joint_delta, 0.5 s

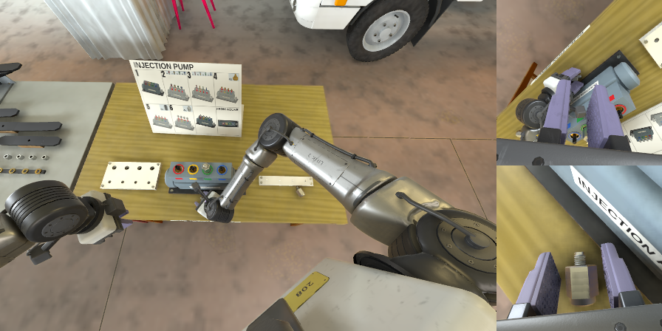R joints 66 8 -127 94 9 -61 -69, 441 37 23, 62 24 -75, 35 -94 -1, 43. L joints 103 49 -111 124 91 -76 -18, 424 204 319, 0 0 -100, 100 -2 0, 20. Torso joints 442. Base. Camera 207 -33 786, 31 -22 -93, -57 -82 0

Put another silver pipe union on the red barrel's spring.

R507503502512506494497457 B500500500
